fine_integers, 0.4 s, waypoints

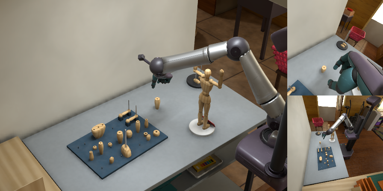R 650 188 231, 29 9 -95, 31 -95 0, 18, tips 15 23 124, 16 70 125, 6 43 74, -10 40 66, -22 39 60. Base. Camera -703 1328 1517, 62 -49 -61, -62 -79 0
64962,18826,23142,-30191,-4840,-4679,1850,1515,2332,12407,1557,7024,12484,620,4341,7406,-990,3999,6644,-2152,3913,5987,0,0,0

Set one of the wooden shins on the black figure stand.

61891,32286,12280,-29269,-6742,-5645,1872,1528,2312,12409,1546,7034,12482,632,4354,7381,-993,4000,6648,-2093,3909,5929,18,1,4
